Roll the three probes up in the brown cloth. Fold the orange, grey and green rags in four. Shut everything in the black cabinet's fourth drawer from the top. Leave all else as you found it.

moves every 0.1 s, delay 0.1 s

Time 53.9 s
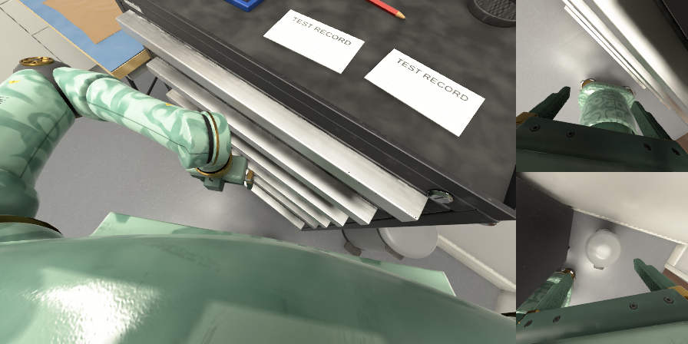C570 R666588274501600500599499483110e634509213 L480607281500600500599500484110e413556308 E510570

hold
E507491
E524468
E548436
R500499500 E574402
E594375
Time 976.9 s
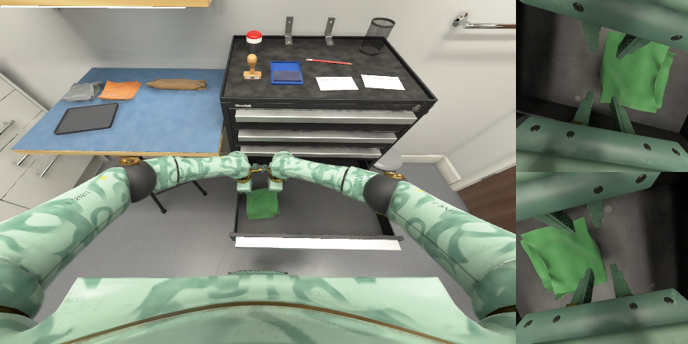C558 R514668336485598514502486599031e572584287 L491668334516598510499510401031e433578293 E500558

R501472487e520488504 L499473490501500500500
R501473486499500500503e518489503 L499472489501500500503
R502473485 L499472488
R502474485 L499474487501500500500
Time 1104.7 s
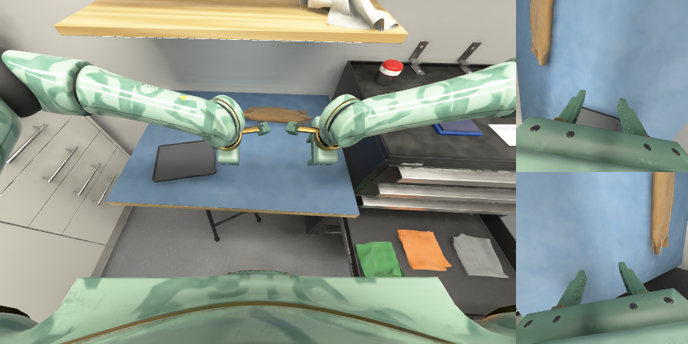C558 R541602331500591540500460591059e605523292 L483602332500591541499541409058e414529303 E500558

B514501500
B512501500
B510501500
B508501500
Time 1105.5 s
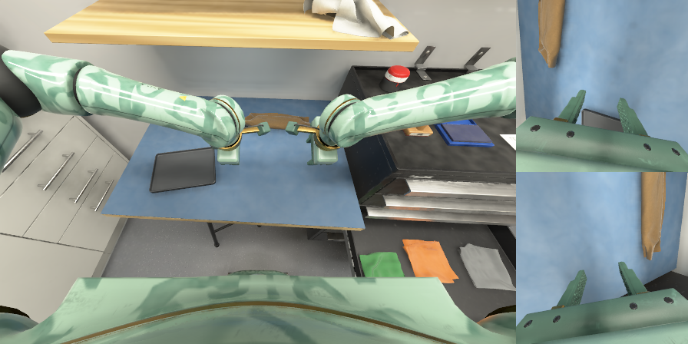C558 R541602331500591540500460591059e605523292 L483602332500591541499541409058e414529303 E500558

hold
hold
B501500500
B505501498
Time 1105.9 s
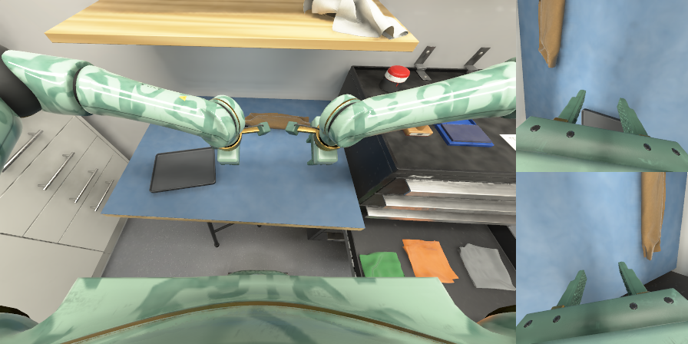C558 R541602331500591540500460591059e605523292 L483602332500591541499541409058e414529303 E500558

B510501494
B514502491
B517502490
B519502490
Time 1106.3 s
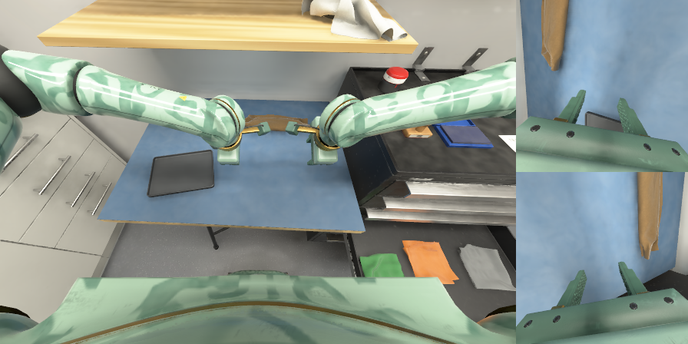C558 R541602331500591540500460591059e605523292 L483602332500591541499541409058e414529303 E500558

B517502491
B513502493
B508501496
hold
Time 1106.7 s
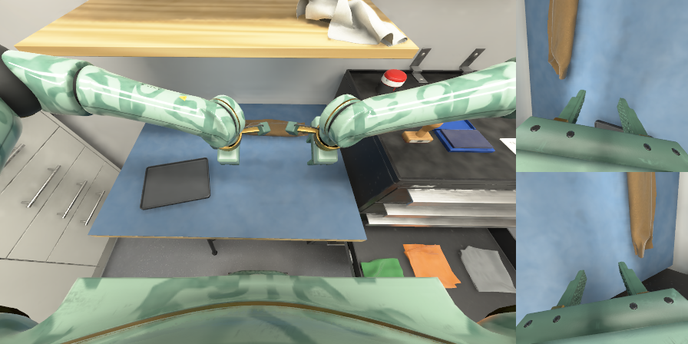C558 R541602331500592540500460592059e605523292 L482602332500591541499541409058e414529303 E500558

hold
hold
hold
hold
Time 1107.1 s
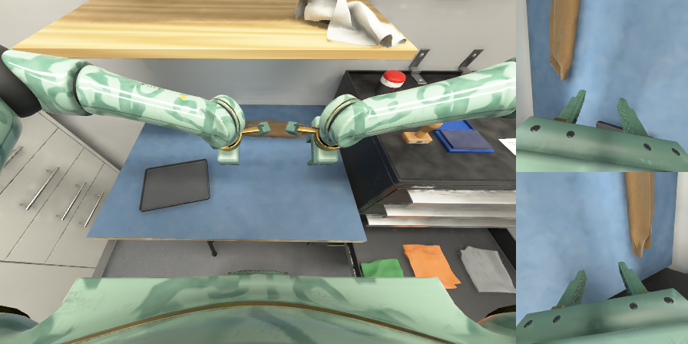C558 R541602331500591540500460591059e605523293 L483602332500591541499541409058e414529303 E500558

Le496514499
Le494527498
Le493533496
L500499500e494534495
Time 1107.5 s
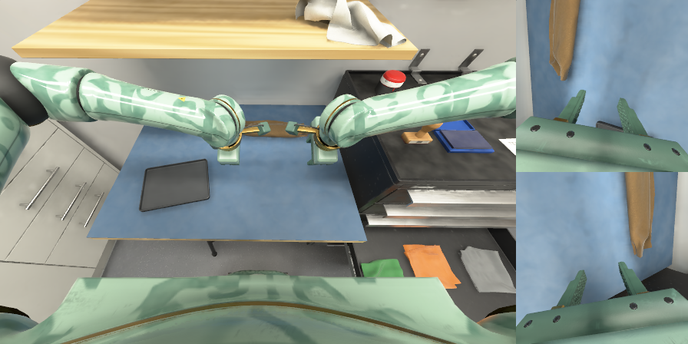C558 R541602331500591540500460591059e605523293 L483602332500591541499541409058e413535303 E500558

Le496534494
Le498525495
hold
hold
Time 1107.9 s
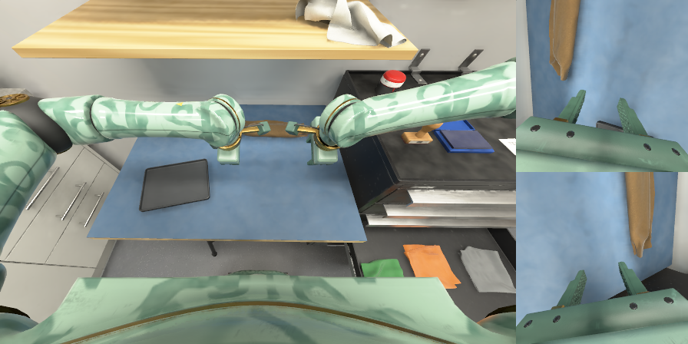C558 R541602331500591540500460591059e605523292 L483602332500591540499540409058e411548301 E500558

hold
Re500504500
Re506512498
Re508520497
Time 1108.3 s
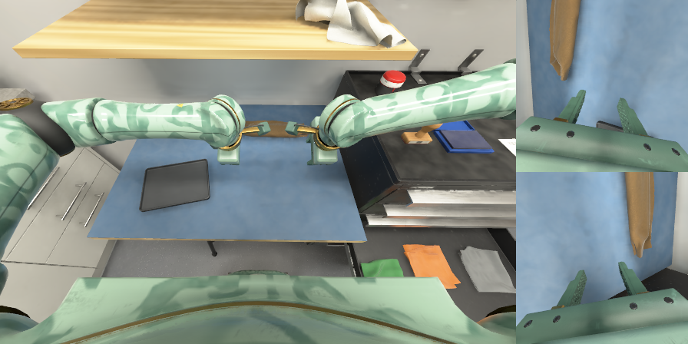C558 R541602331500591540500460591059e605523292 L483602332500591541499541409058e411548301 E500558

Re507522497
hold
hold
hold
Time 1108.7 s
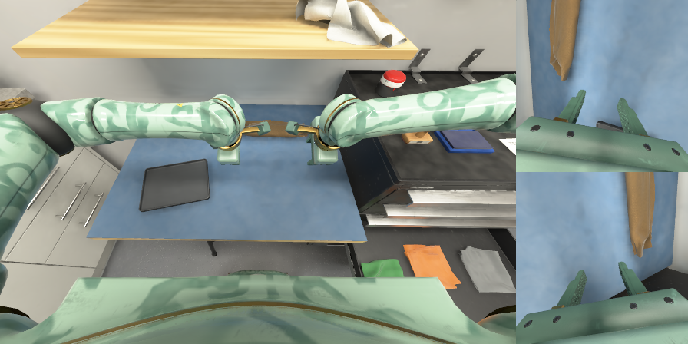C558 R541602331500591540500460591059e607530291 L483602332500591541499541409058e411548301 E500558

hold
R500501505502500500504 L500502505502500500503
R500503511504500500510 L500504511503500500505
R500505517505500500500 L501505518505500500500
R501505522507501500506 L501506523507500499500
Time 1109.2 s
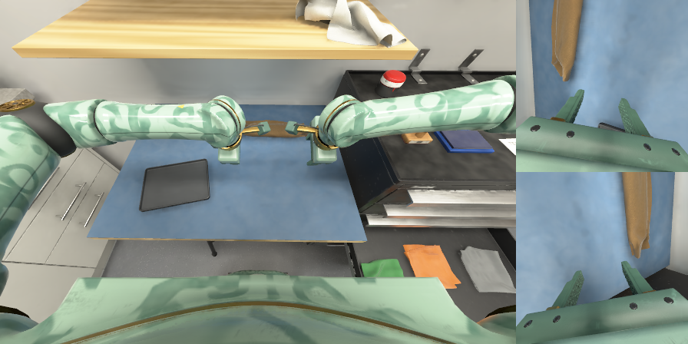C558 R541603333500590543500457590069e607531292 L483603334500590543499543410063e411549301 E500558

R501505525508501500500 L501507525508500499500
R500505525508500500503 L501506525508501500504
R500505525506500500500 L501505525506501500500
R501505525504501501503 L500505525
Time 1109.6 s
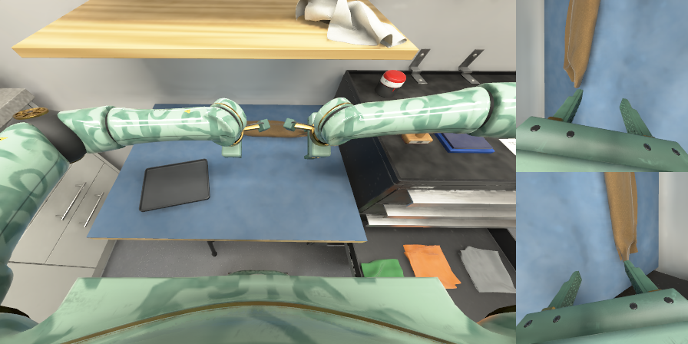C558 R541605344501586552501448586078e605535293 L483606344500586552499552414067e413553300 E500558

R501504525 L500505525502501499500
R500504524 L500505524
R499504524500501500500 L500505524
R500504523500501500503 L500504523500501500503
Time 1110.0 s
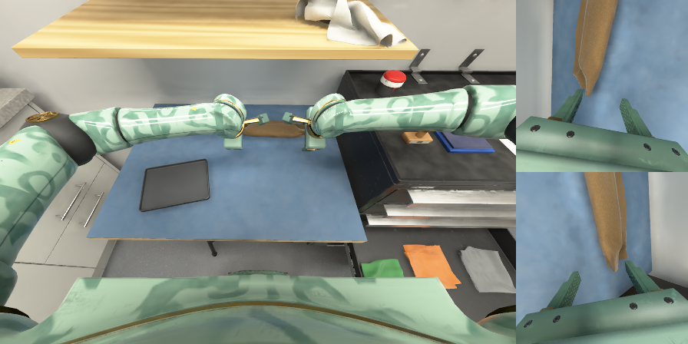C558 R542608354501584554502446584081e602538295 L483608355501584554498554416067e415555300 E500558

R500503519 L500503519
R500502513 L499502514
R500500506 L500500507
hold
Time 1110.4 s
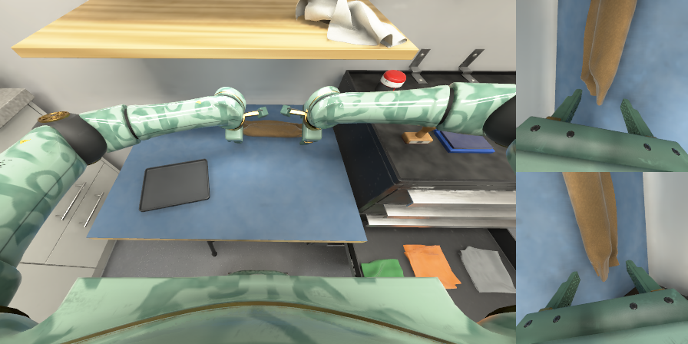C558 R542609362502584554503446584084e598539297 L483610363502584554497554416070e418555301 E500558

hold
hold
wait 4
R499499499
hold
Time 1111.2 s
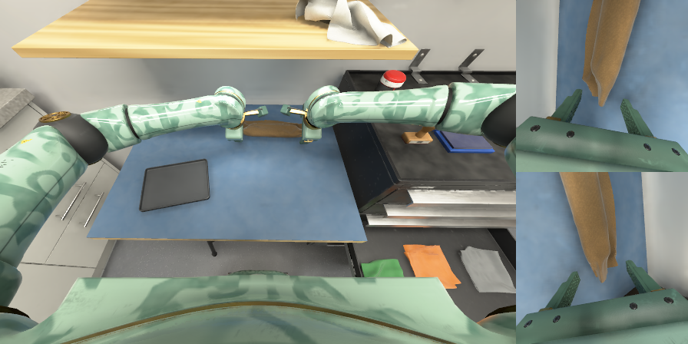C558 R542609363501584554503446584084e598539297 L483610364502584554497554416070e419555301 E500558

hold
hold
R500501502499500500500 L500501502499500500500
R500502504497500500500 L500502505497500500504
R500502506495500500500 L500502508494500500500
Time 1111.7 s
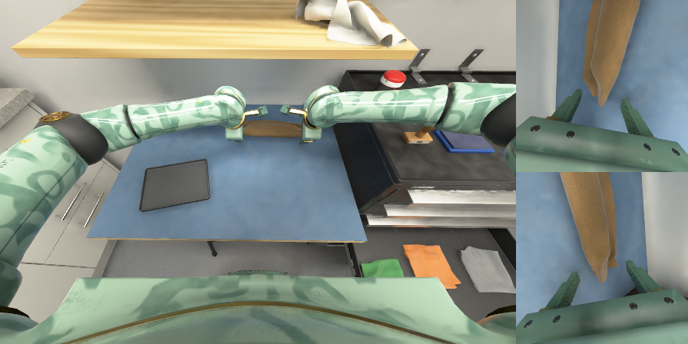C558 R541610363501584554503446584084e598539297 L483610365502584554497554416070e419555301 E500558

R500502507494501500500 L499502509493500500507
R500503507493501500500 L500503509492500500500
R500504506492500500500 L499503508492500500500
R501504506492500500500 L500503507492501500500
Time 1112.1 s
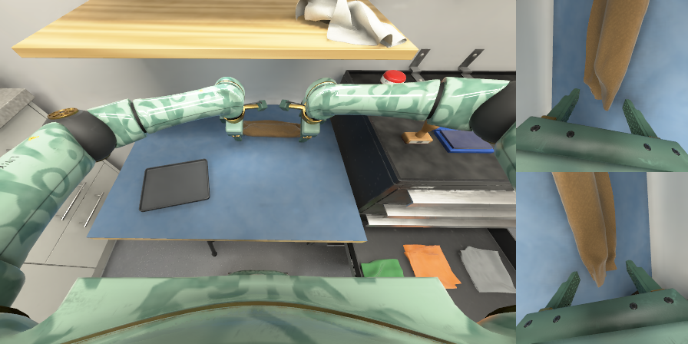C558 R541611366502589546504454589084e594539299 L483612368502589545497545411078e423554303 E500558

R501503505492500500500 L500503506492501501500
R500503504492500500500 L500503505492500501500
R500503503492500500500 L500502504492500500500
R500503503491500500500 L500502503492500500500
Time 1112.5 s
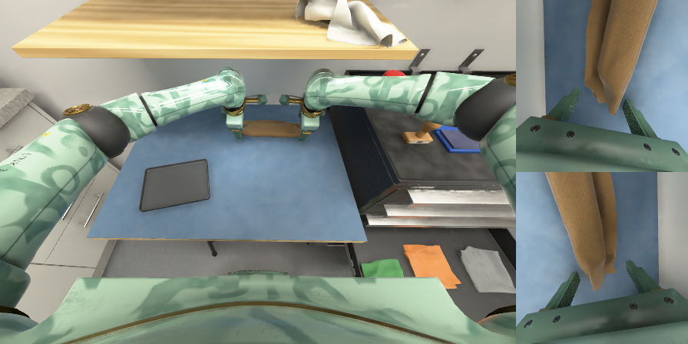C558 R542613369502594535503465594084e590540301 L483613371501594534496534406078e429554304 E500558

R500504502491500500500 L501502502492500500500
R500504502491500500500 L501503502492500500500
R501503501491500500500 L500503501491500501500
R500504501491500500500 L500504501491500501500
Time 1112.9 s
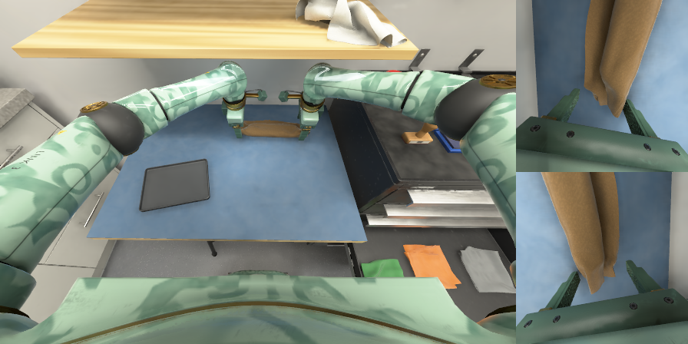C558 R542615370501598522503478597084e584542303 L483615372501598522496522402078e437553305 E500558

R500505500491500500500 L500504500492500500500
R499504499493500500500 L500503499494499500500
R499502499495500500500 L500502499495500500500
L500501499497500501500
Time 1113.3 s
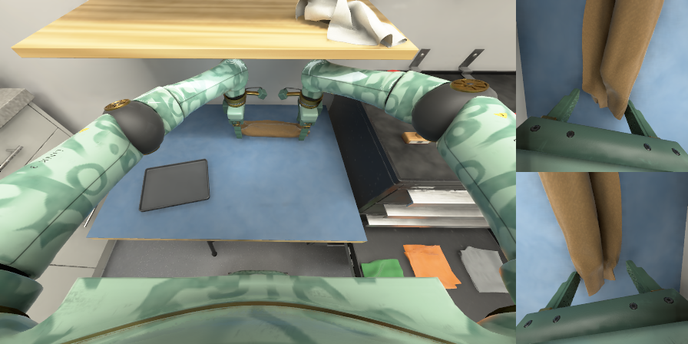C558 R542617370501600509503491600084e577544304 L483617373501600510497510401078e447552305 E500558

hold
hold
hold
hold
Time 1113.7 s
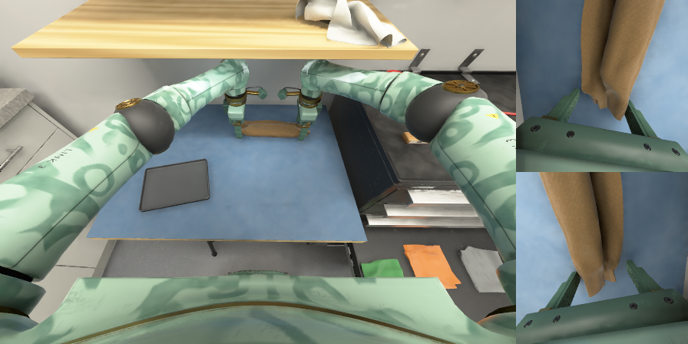C558 R542617370501600507503493600084e575545305 L483617373500600507496507400078e451551304 E500558

R500500499 L500500499
R500501499
L500501499
hold
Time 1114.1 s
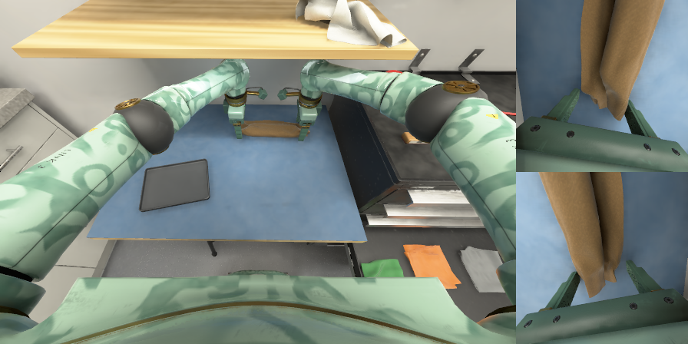C558 R542618370501600507503493600084e575545305 L483617373500600507497507400078e451551304 E500558

R500500500
R500501500 L500501500500500500503
L500501500500500500503
hold
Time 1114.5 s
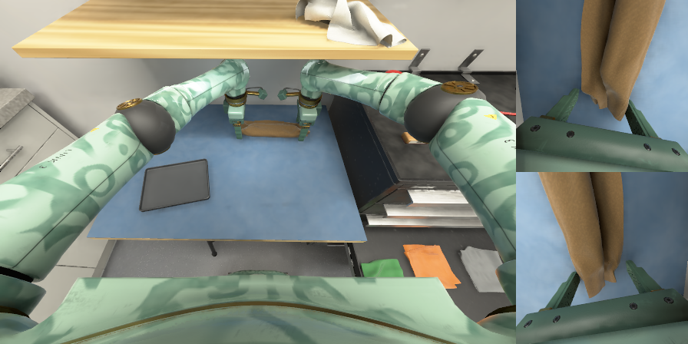C558 R542618370501600507503493600084e575545305 L483617373500600507497507400081e452551305 E500558

hold
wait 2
R500501499501500500489 L500500498501500500489
R500500497 L500500497
R500500497500500500488 L500500496500500499491
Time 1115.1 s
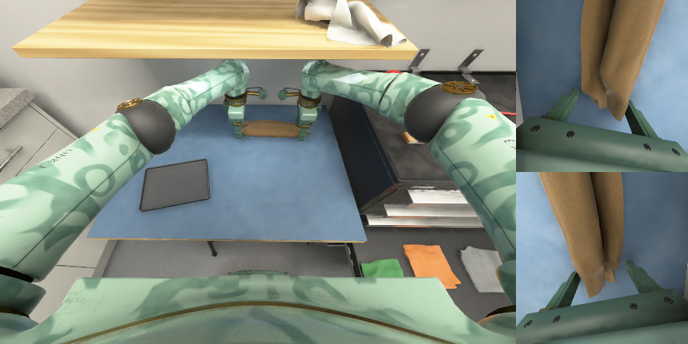C558 R542618370501600507503493600075e575545305 L483617372500600507497507400069e451552305 E500558

R500501496 L500501495
R500500496500500500490 L500500495500500500490
R500500495 L500500495
R500500496500500500490 L500500496500500500490
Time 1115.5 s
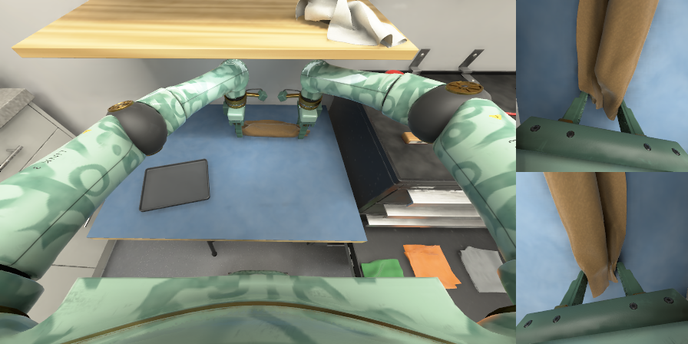C558 R542618368501600507503493600052e577545305 L483618371501600507497507400050e447553305 E500558

R500500496 L500500496
R500500496500500500490 L499500496500500500492
R500501497 L500500496
R500501498500500500490 L500500496500500500490
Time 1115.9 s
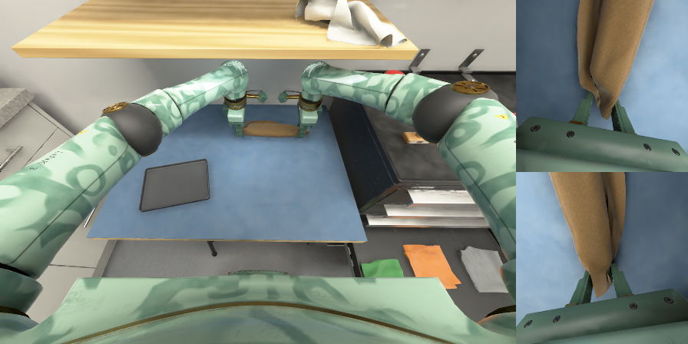C558 R542618367501600507503493600032e578544304 L483618369500600507497507400032e444553305 E500558

R500501497 L500500496
R500500497500500500492 L499500498500500500492
L500501498
R500500499500500500493 L500501498500500500493
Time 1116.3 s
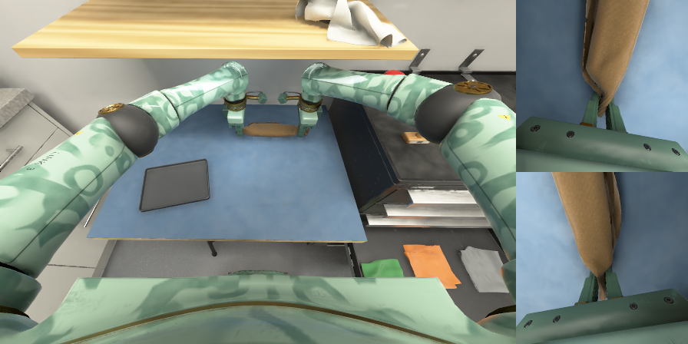C558 R541618366501600507503493600014e579544304 L483618368500600507497507400014e442554305 E500558

R500501499500500500493 L500501498500500500493
R500501499
hold
R500500499
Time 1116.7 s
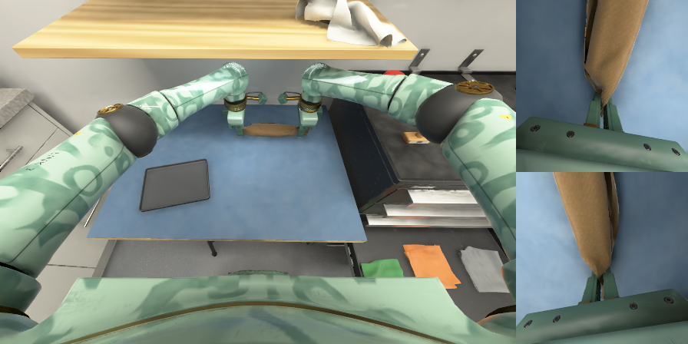C558 R541618366500600507503493600007e580544304 L483618368500600508497508400007e442554305 E500558

L500500499
hold
hold
hold
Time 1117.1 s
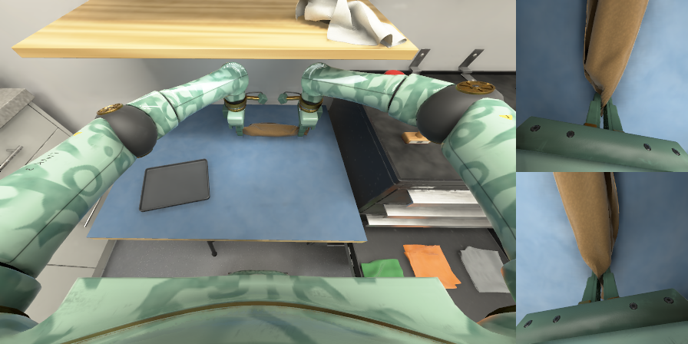C558 R541618366500600507503493600007e580544304 L483618368500600507497507400007e442554305 E500558

hold
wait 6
R500499499
R500500499
hold
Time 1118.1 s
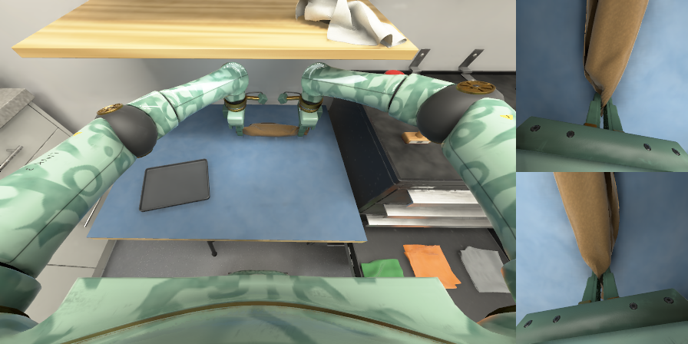C558 R541618366501600507503493600006e580544304 L483618368500600507497507400007e442554305 E500558

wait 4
R500499500
hold
R500500500
hold
R500500499
hold
hold
hold
